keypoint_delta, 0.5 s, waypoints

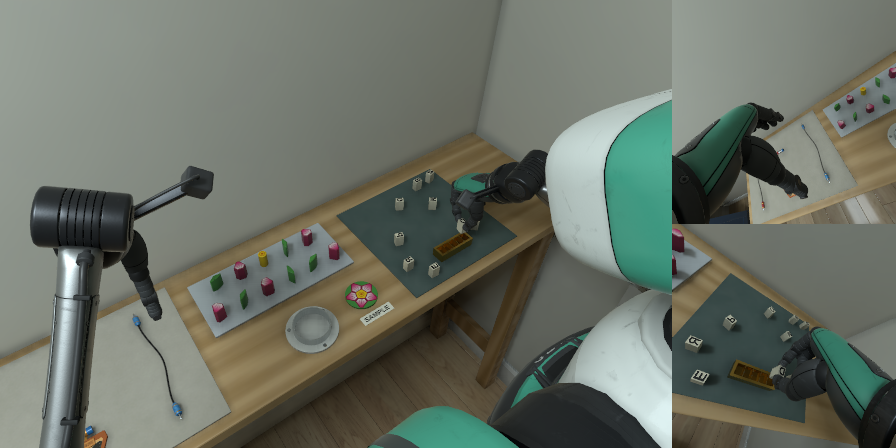R 224 699 684, 0 100 2, -42 -2 91, 3, tips 16 34 124, 16 60 125, 7 45 63, -10 41 56, -22 41 51. L -262 474 380, 0 100 0, 57 0 -82, 96, tips 15 12 123, 21 -106 124, 4 -106 125, -13 -107 122, -28 -104 102. Base. Camera 763, -3 71 70, 100 4 0

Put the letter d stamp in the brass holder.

R510507500498501505497501494t501512496i501488496m500500500r500502499l500500500 L500500500 B500500500
